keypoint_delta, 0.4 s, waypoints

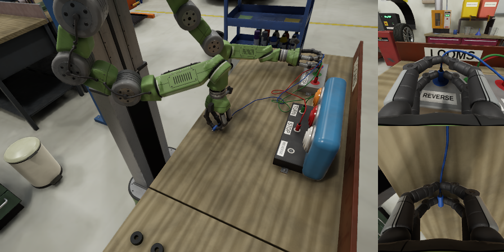R 51 641 665, 0 100 0, 77 0 -64, 0, tips 18 -8 143, 18 5 142, -18 10 144, -18 -12 144. L 563 578 988, 92 2 -38, -38 0 -92, 0, tips 19 9 144, 18 -4 142, -18 -11 144, -18 12 144. Base. Camera 1513, -7 69 72, 99 11 0

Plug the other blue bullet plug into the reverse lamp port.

R499479492512499506511498506t500524485i500469477m500462475r500539474 L501500500500500500500500500t500494497i500506497m500514493r500485493 B500500500
